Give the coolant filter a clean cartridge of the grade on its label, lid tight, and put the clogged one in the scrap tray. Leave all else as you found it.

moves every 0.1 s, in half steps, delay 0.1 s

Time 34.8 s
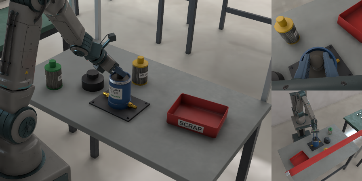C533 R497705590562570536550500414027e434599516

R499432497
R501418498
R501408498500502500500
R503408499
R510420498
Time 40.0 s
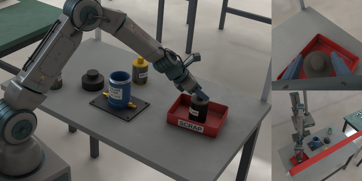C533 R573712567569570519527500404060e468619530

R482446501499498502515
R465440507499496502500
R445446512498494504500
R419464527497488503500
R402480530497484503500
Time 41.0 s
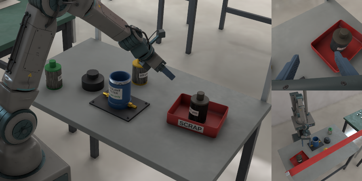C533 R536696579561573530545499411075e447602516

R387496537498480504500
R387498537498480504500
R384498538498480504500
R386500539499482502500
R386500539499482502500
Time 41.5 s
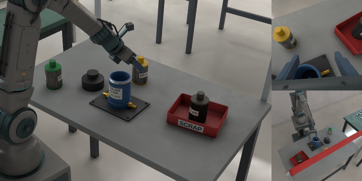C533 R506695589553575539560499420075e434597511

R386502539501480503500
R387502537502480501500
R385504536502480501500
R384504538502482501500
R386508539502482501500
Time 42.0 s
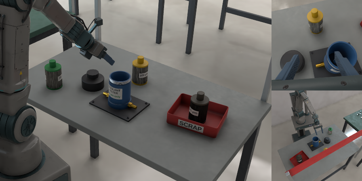C533 R476696599545575548573500432075e426596507

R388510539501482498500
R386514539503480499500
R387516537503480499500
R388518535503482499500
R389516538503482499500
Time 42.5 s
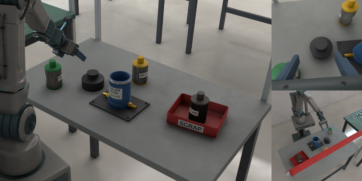C533 R447699609537574556583500445075e422596510

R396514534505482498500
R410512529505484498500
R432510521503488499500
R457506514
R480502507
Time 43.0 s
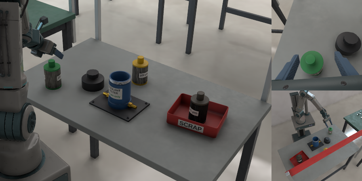C533 R424702616531572563590500456075e419598518

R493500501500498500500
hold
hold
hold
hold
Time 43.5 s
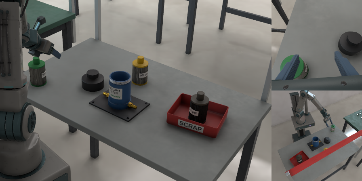C533 R422702617530572563590500457075e418598519

R491500501502496501500
R479500504502488501500
R462500508503478499500
R447500512505470498500
R440502514507466499500
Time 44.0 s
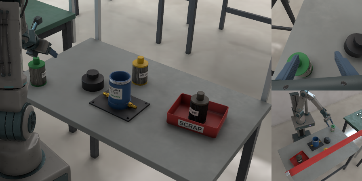C533 R417702618523570567594500467075e418598519

R441506516507466499471e495504511
R455514520507474499500
R471524527504484500500
R489532530
R499536528502498501500
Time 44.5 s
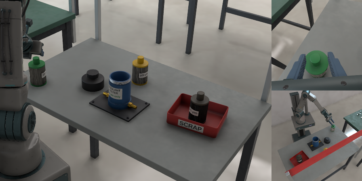C533 R405706624508567574599500489046e418600524

R502534520
R502530510
R501522503
R500514500
R500508500
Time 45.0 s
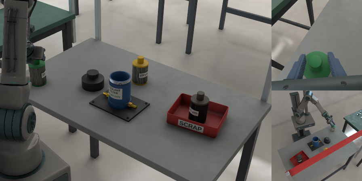C533 R406714627508566575599500489046e420605534

hold
hold
hold
R500500500500500500460
R500500500500500500460
R500500500500500500462
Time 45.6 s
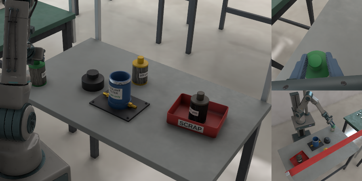C533 R406715627508566575599500489027e421605535

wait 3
R502490501
R503478499
R505458498
R511444494498504499500
R531436487496510500500
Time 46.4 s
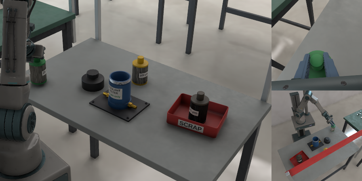C533 R406710627508566574599500489027e420603531

R551438478496514500500
R574444468495520502500
R589452464492526503500
R599456461493530501500
R601458460495530502500
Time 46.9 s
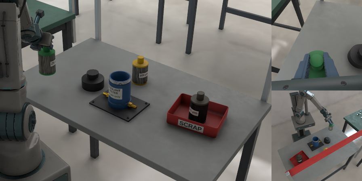C533 R421695621517570569597501475027e418597514

R602458459495530502500
R600456458496532500500
R600456458496532498500
R600456458498530499500
R600456458499530497500
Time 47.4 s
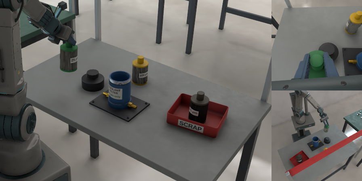C533 R447684610535573559586500449027e419594502

R600456460500532496500
R601458460502532496500
R602464459503530497500
R606472456504530495500
R603482457505532493500
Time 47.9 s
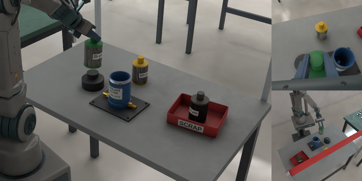C533 R473674599551571548569499428027e420594496

R593494461505528493500
R577504467505522493500
R553518477504516495500
R529528488503510497500
R513534495
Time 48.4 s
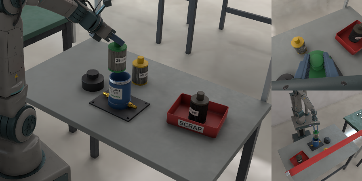C533 R495673590564567538551500414027e422594498

R503532497
R500526500
R497520501
R500514500
R500506500
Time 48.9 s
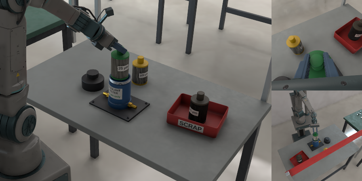C533 R496681589565566537550500413027e424594502

R500502500
hold
hold
R500510500
R498522499
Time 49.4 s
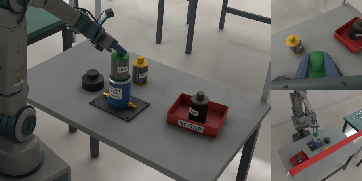C533 R496682590565566537550500413027e424595503

R500538500
R500552500
R500564500
R500568500
R500562500
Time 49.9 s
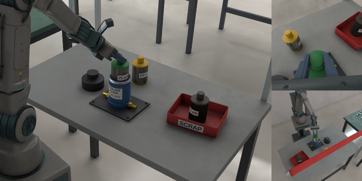C533 R496693590565566537550500413027e427596509

R500556500
R498544499
R498532499
R498518499
R500510500
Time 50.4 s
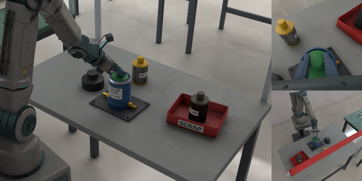C533 R496706589565566537550500413027e431599519

hold
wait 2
R500502500
R500506500
R500500500
hold
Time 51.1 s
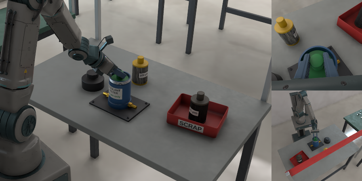C533 R496707590565566537550500413026e432600520

hold
hold
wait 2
R500500500500500500518
hold
hold
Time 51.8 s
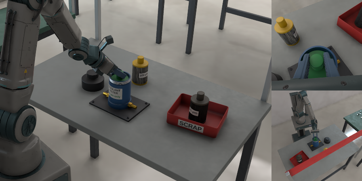C533 R496707590565566537550500413043e432600520

hold
R501490498
R500480500
R497464501
R497454503497500501540
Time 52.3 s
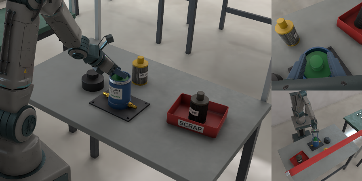C533 R496705589565566537550500413044e431599518

R489454511493498506500
R481460520488496512500
R469478532483494519500
R461492540480492522500
R455504544476490525500
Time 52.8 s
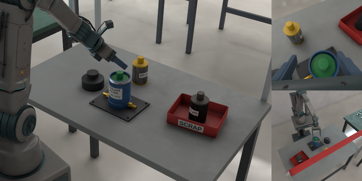C533 R492695594559574534552498415084e428597513

R452506547475490528500
R449506548474488530500
R449508548477488529500
R450518546479488530500e546526545
R450530546479488530500
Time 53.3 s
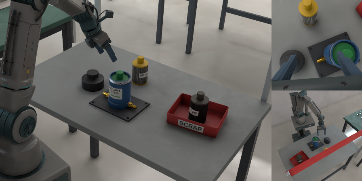C533 R480696606536591520561494421084e434601521

R455548546479488530500
R452564547479486528500
R456572542482488527500
R464570535485490524500
R475552524490494518500
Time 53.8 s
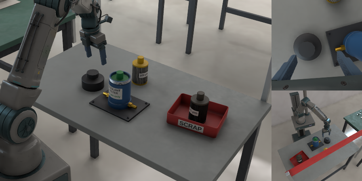C533 R468709618509599505571497429084e447612538

R483532515495496511500
R491514507
R497506501
hold
hold
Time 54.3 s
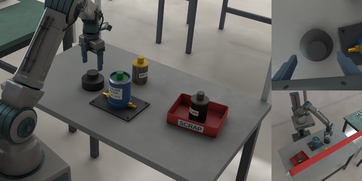C533 R464717622500600500573500432084e451619545

R502508501
R501518503500500500485
R499534502500498500500
R499544502
R500546500
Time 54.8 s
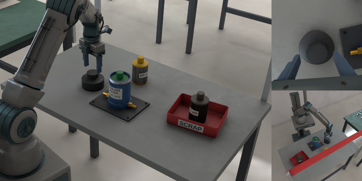C533 R464722622500600500574500432069e452620546

R502538501
R500526500
R500516500
R500508500
hold
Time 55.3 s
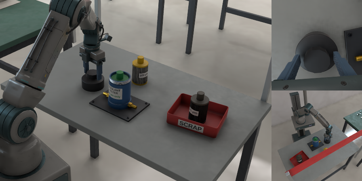C533 R464730622500600500574500432069e453624549

hold
hold
R500498500500500500460
R500500500500500500460
R500500500500500500460
R500500500500500500490
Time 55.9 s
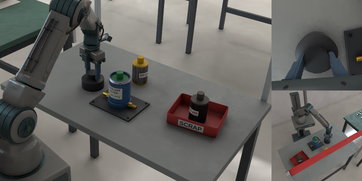C533 R464730622500600500574500433050e454624549

R500500500500500500490
R500500500500500500490
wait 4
R501490498
R501478498
R502454496
R504434495
R512416488
R520406478500498500500
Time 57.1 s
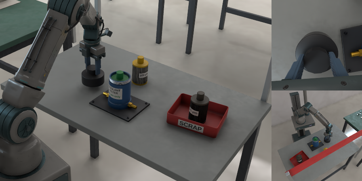C533 R464722622500600500574500433050e453620546

R528400469
R533400462499498502500
R540404456497498501500
R544414451498496499500
R551432446
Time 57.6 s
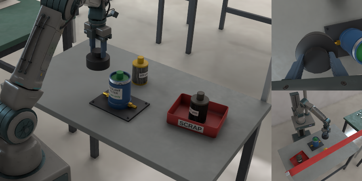C533 R472697614500600500575500434050e451611533

R560452436500496500500
R568474427
R569492423500496500500
R561508432500496500500
R548518449
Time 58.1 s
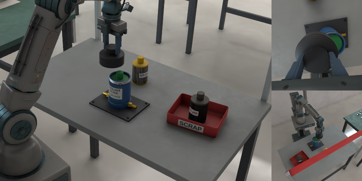C533 R487687596500600500577500436050e451605520

R528530470498498499500e504500495
R513536486e504504506
R502536494
R501532498
R500524500
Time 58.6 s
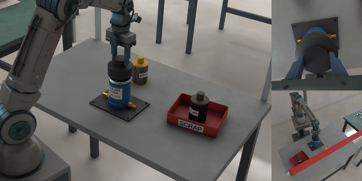C533 R494694589500600500578500438050e453605518

R500516500
R500508500
R500504500
R500502500500500500500
hold
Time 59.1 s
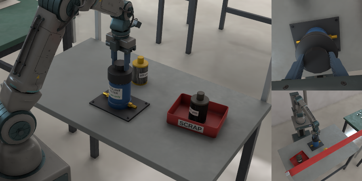C533 R494698589500600500578500438050e454606519

hold
R500502500500526500500
R500502500500556500500
R500502500500586500500
R500502500500604500500
R500502500502614501500
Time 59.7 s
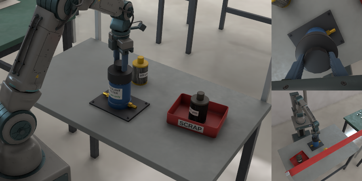C533 R494698589500600500543500410050e452605520

R499502502502618501500
R499502502503618499500
R499502502501616498500
R499502502501616498500
R499502502503618499500
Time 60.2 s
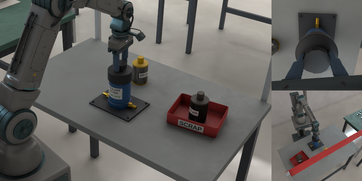C533 R494698588500600499444499417050e448605523

R501502503503618499500
R501502503501616498500
R501502503501616498500
R501502503501618498500
R501502503501618498500
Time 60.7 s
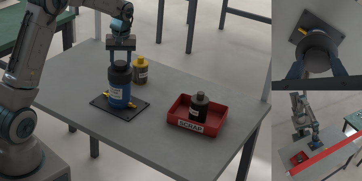C533 R494699588499600500400499507050e445605526

R501502503501616498500e477502518
R501502503501616498500
R501502503501618498500
R501502503499618497500
R501502503499616497500
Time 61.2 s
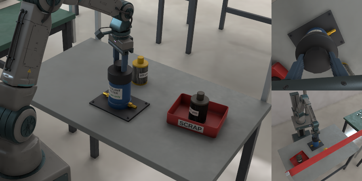C533 R494699588499600500457499590050e440605529

R501502503499616497500
R501502503499616497500
R502502501499618497500
R502502501499618497500
R502502501499616497500
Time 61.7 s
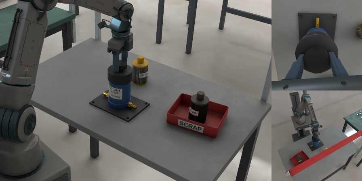C533 R494699589499600500557500582050e436606533

R502502501501616498500
R500502500501616498500
R500502500501616498500
R500502500501616498500
R500502500501612498500e473512528
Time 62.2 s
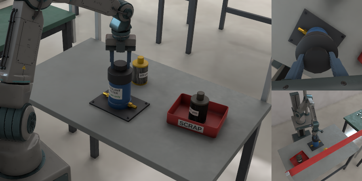C533 R494699589499600500600501492050e431608537

R500502500501596498500
R500500500501574498500
R499500502501542498500
hold
hold
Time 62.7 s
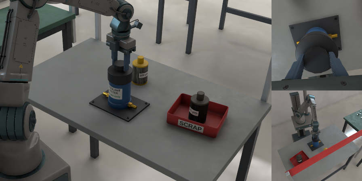C533 R494699589499600500574501433050e426610542

hold
R498502499499498497514
hold
hold
R502500501500500500500
R502500501500476500500
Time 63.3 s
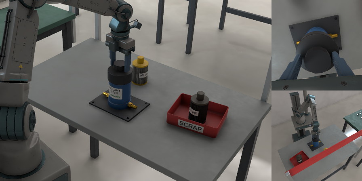C533 R494699589500600500574500433064e425610543

R500500500500430500500
R500498500500396500500
R501498498500386500500
R500500500499384502500
R500500500499384502500
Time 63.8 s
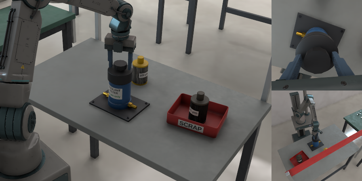C533 R494699589500600500599500490064e429608539

R503500499500384500500
R501500498500384500500
R500500500500386500500
R500500500500386500500
R500498500498384499500
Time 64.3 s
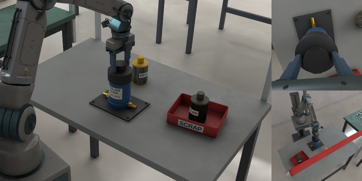C533 R494699589500600500558500581064e435606533

R500498500497384501500
R500500500499384502500
R501500498499384502500
R501500498500384500500
R499500502500386500500
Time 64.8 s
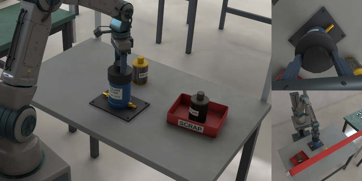C533 R494699589500600500459500591064e440605529

R500500500500386500500
R500498500500384500500
R500500500500384500500e510500491
R500500500498384499500
R500500500498384499500
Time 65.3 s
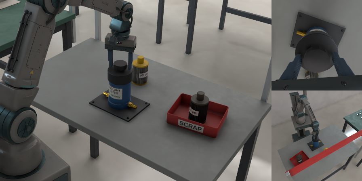C533 R494699589500600500401500510064e444605526

R503500499500384500500
R501500498499384502500
R500500500500384500500
R499500502500386500500
R500500500500386500500
